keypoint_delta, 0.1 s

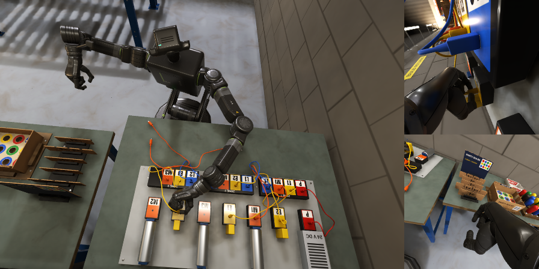R -496 758 656, 24 97 -9, -33 0 -94, 12, tips 18 27 106, 17 66 108, 7 43 74, -10 40 66, -21 39 59. L -35 871 86, -22 48 -85, 97 3 -23, 0, tips 15 -36 106, 18 -57 108, 7 -45 63, -10 -43 56, -22 -41 51. Base. Camera 1742, 7 88 47, 100 -8 0

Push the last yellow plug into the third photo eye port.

R500499499502501505499501497t500500500i500500500m500500500r500500500l500500499 L500509499495501502504501500t506477485i505523483m500500500r500500500l500500500 B500500500
